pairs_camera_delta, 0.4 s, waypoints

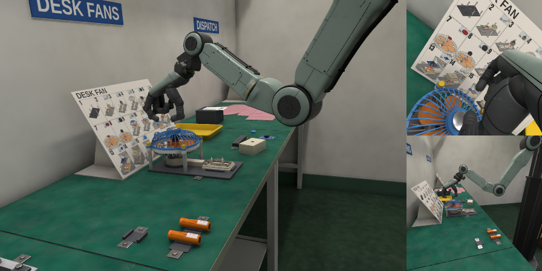R -121 -44 1020, 6 97 25, -92 -5 39, 26, tips 22 26 130, 22 88 132, 8 53 90, -13 49 79. Base. Camera 1156, -6 -97 -25

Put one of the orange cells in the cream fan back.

position x=+0 y=+0 z=+0 grip=+54 thumb thumb_x=-1 thumb_y=-39 thumb_z=+18 index index_x=-2 index_y=+32 index_z=+17 middle middle_x=+0 middle_y=+0 middle_z=-1 ring ring_x=+0 ring_y=+0 ring_z=+0 | base forward=+0 left=+0 turn_left=+0.0
